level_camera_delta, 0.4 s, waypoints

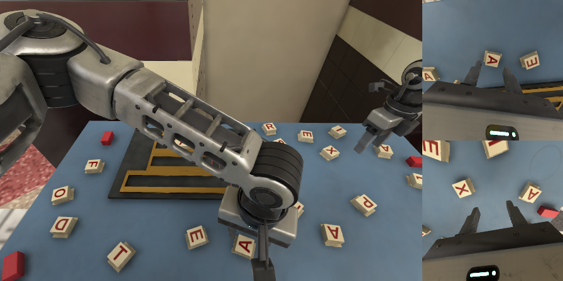R 437 401 371, 0 100 -1, 93 0 35, 59. L 70 400 130, 0 100 0, -93 0 35, 48. Base. Head 0 46. Camera 467, 0 72 70, 100 0 0

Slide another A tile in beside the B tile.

R663500484500549499500 L500500500500500500500 B500500500
